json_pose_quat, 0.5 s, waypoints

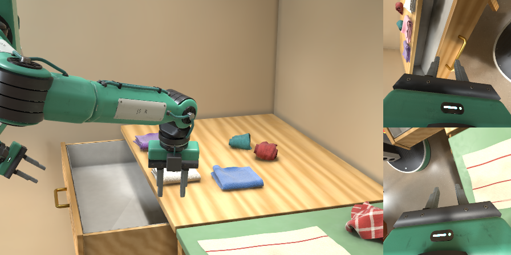R 470 -431 320, -2 17 -99, 98 -18 -5, 40. L 165 199 149, 81 0 -59, -58 -20 -79, 38. Base. Camera 203 -1596 846, 25 92 -30, 97 -26 0
{"right": {"position": [0.470, -0.431, 0.320], "rotation": [0.070, -0.768, -0.635, -0.046], "gripper": 0.040}, "left": {"position": [0.165, 0.199, 0.149], "rotation": [0.287, -0.688, 0.565, -0.353], "gripper": 0.038}, "base": [0.000, 0.000, 0.000]}

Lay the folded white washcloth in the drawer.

{"right": {"position": [0.471, -0.432, 0.320], "rotation": [0.069, -0.768, -0.635, -0.046]}, "left": {"position": [0.181, 0.184, 0.169], "rotation": [0.268, -0.727, 0.538, -0.332], "gripper": 0.041}}
